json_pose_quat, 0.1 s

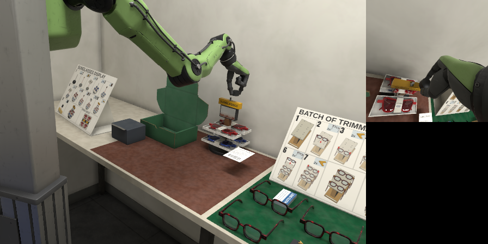R 620 -468 282, -2 -3 -100, 67 -74 1, 14, tips 15 26 124, 15 66 126, 6 45 62, -10 43 56. Base. Camera -637 -585 578, 91 24 -34, 28 -96 7
{"arm": {"position": [0.620, -0.468, 0.282], "rotation": [0.012, 0.934, 0.358, -0.016], "gripper": 0.014, "thumb": [0.015, 0.026, 0.124], "index": [0.015, 0.066, 0.126], "middle": [0.006, 0.045, 0.062], "ring": [-0.010, 0.043, 0.056]}, "base": [0.000, 0.000, 0.000]}

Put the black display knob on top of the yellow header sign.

{"arm": {"position": [0.622, -0.466, 0.281], "rotation": [0.010, 0.935, 0.355, -0.009], "gripper": 0.000, "thumb": [0.016, 0.041, 0.121], "index": [0.017, 0.052, 0.121]}}
